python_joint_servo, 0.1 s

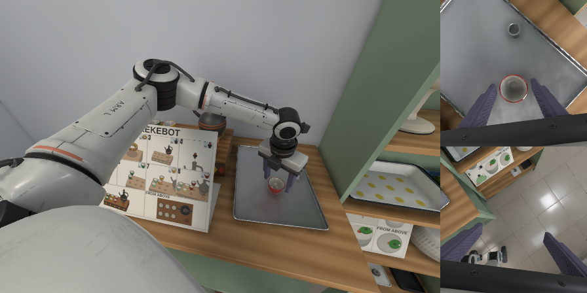R joints 144 68 -104 119 -68 106 -114, 365 -321 316, 25 -7 -97, -26 -97 0, 128. L joints 104 31 -115 91 91 -64 53, 559 150 60, 23 -3 -97, -12 -99 0, 72. Torso joints 394. Base. Head 40 37. Camera 137 56 498, 61 52 -60, 65 -76 0
right.servo_j([2.514, 1.185, -1.812, 2.076, -1.194, 1.852, -1.990])
right.gripper.move(0.128)
left.servo_j([1.815, 0.535, -2.006, 1.582, 1.592, -1.116, 0.922])
left.gripper.move(0.072)
torso.move(0.394)
base.move(0.000, 0.000, 0.000)
head.move(0.702, 0.639)

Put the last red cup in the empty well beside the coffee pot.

left.servo_j([1.794, 0.533, -2.012, 1.579, 1.571, -1.099, 0.928])
